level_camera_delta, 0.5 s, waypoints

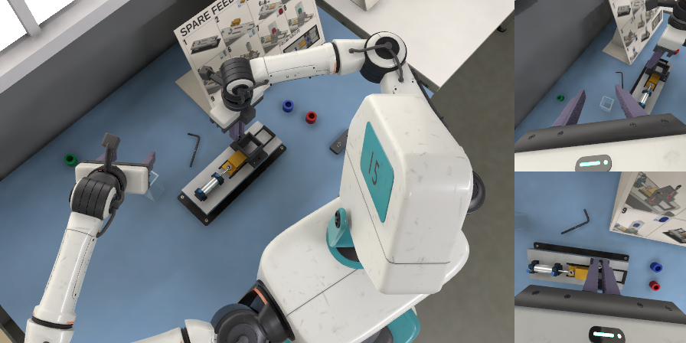R -5 1108 561, 0 100 0, 69 0 72, 9. L -230 979 434, 4 77 64, 100 0 -5, 72. Base. Camera 1197, 4 92 38, 100 -4 0

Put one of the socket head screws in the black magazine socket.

R500508499500499500491 L500500500 B500500500
